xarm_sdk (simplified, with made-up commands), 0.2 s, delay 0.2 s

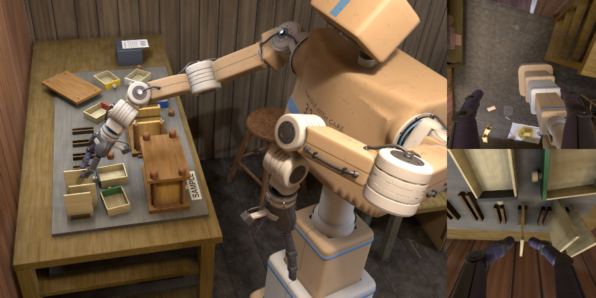R 597 -492 106, 55 -15 -82, 25 97 0, 22, tips 0 -19 146, 0 19 147. L 360 195 322, 0 0 -100, 0 -100 0, 126, tips 0 75 146, 0 -74 147. Base. Camera 862 834 1205, -39 -69 -61, -88 46 4
right.set_servo_cartesian([596.8, -491.8, 106.1, 180.0, 34.9, 165.2])
right.set_gripper_position(150)
right.move_thumb(0.0, -19.4, 145.6)
right.move_index(0.0, 19.4, 147.0)
left.set_servo_cartesian([359.8, 195.3, 322.2, -180.0, 0.1, 0.0])
left.set_gripper_position(850)
left.move_thumb(0.0, 74.6, 146.0)
left.move_index(0.0, -74.1, 146.5)
base.move(0.0, 0.0, 0.0)

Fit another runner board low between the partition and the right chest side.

right.set_servo_cartesian([597.0, -492.0, 106.5, 180.0, 35.0, 165.2])
right.set_gripper_position(82)
right.move_thumb(0.0, -15.4, 146.6)
right.move_index(0.0, 13.4, 147.0)
left.set_servo_cartesian([359.8, 195.5, 322.2, -179.9, 0.1, 0.0])
base.move(0.0, 0.1, 0.0)
